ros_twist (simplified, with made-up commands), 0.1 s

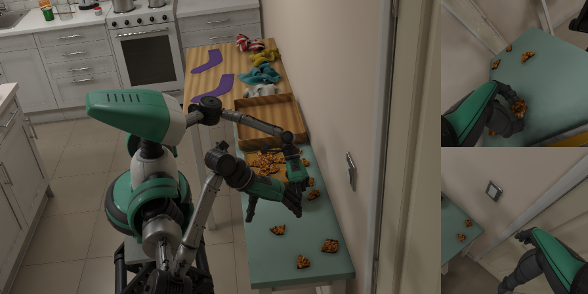R 318 -395 421, 3 -1 -100, 100 0 3, 96, tips 15 -12 123, 21 106 124, 4 106 125, -13 107 122, -28 104 102. L 521 129 19, 0 -3 -100, 2 100 -3, 38, tips 15 -19 124, 24 -72 125, 6 -71 125, -10 -40 63, -21 -39 57. Base. Camera 131 -1295 1229, 8 83 -54, 98 -17 -12

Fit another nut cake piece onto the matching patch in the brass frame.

right_twist: {linear: {x: 0.000, y: 0.000, z: 0.000}, angular: {x: 0.00, y: 0.00, z: 0.00}}
right_gripper: {position: 0.096}
right_thumb: {thumb_x: 0.000, thumb_y: 0.000, thumb_z: 0.000}
right_index: {index_x: 0.000, index_y: 0.000, index_z: 0.000}
right_middle: {middle_x: 0.000, middle_y: 0.000, middle_z: 0.000}
right_ring: {ring_x: 0.000, ring_y: 0.000, ring_z: 0.000}
right_little: {little_x: 0.000, little_y: 0.000, little_z: 0.000}
left_twist: {linear: {x: -0.001, y: 0.015, z: 0.113}, angular: {x: 0.00, y: 0.00, z: 0.09}}
left_gripper: {position: 0.022}
left_thumb: {thumb_x: 0.000, thumb_y: 0.000, thumb_z: 0.000}
left_index: {index_x: 0.000, index_y: 0.000, index_z: 0.000}
left_middle: {middle_x: 0.000, middle_y: 0.000, middle_z: 0.000}
left_ring: {ring_x: 0.000, ring_y: 0.000, ring_z: 0.000}
left_little: {little_x: -0.002, little_y: -0.011, little_z: -0.006}
cmd_vel: {linear: {x: 0.000, y: 0.000}, angular: {z: 0.00}}
